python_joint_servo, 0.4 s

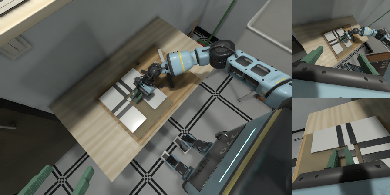R joints 80 24 -98 71 -51 38 -72, 516 7 60, 1 78 -63, 100 -1 1, 21. L joints 13 109 16 113 -37 59 -18, 389 315 456, 38 -64 -67, -70 -67 25, 110. Torso joints 510. Base. Camera 294 136 806, 23 -23 -95, -73 -68 -1
right.servo_j([1.394, 0.410, -1.703, 1.234, -0.893, 0.664, -1.248])
right.gripper.move(0.021)
left.servo_j([0.234, 1.910, 0.274, 1.980, -0.643, 1.033, -0.311])
left.gripper.move(0.110)
torso.move(0.510)
base.move(0.000, 0.000, 0.000)

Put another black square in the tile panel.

right.servo_j([1.392, 0.405, -1.703, 1.232, -0.893, 0.666, -1.250])
right.gripper.move(0.013)
